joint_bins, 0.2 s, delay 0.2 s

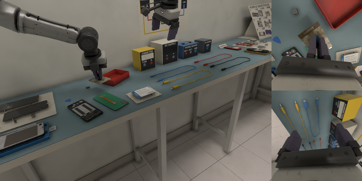R joints 55 52 -90 136 36 -82 -22, 362 -180 1088, 34 6 -94, 88 32 34, 94. L joints 57 36 -111 112 25 -66 92, 381 131 941, 33 -4 -94, -13 -99 0, 8. Torso joints 575. Base. Camera -333 115 1193, 87 -18 -45, -25 -96 -9

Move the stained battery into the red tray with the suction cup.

128 128 128 128 128 128 128 255 132 110 134 98 145 134 117 0 128 128 128 128
